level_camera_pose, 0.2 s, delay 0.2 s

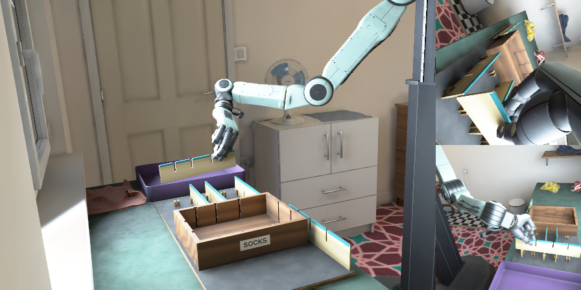R -24 370 1397, -45 86 -23, 40 -3 -92, 0, tips 20 47 149, 31 65 150, 8 65 150, -14 50 68. Base. Camera 525, -2 23 97, 100 7 0
R494592599455586477540497408000t500500500i500500500m500500500r500500500 B500500500

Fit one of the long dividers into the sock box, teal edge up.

R501588578453585476539496408000t502515494i498493497m499493497
